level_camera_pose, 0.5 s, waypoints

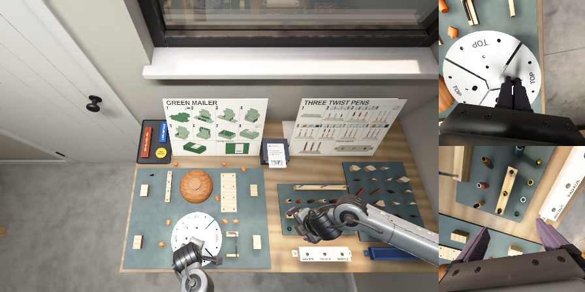R 299 824 3, 0 100 0, 51 0 -86, 94. L -90 873 -90, 0 100 0, -36 0 -93, 8. Base. Head 0 69. Camera 1813, 0 93 36, 100 0 0
R575706251500600500551500414094 L477718228500600500464500407008 B500500500 E500500

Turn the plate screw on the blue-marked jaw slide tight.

L477718228500600500404500473000
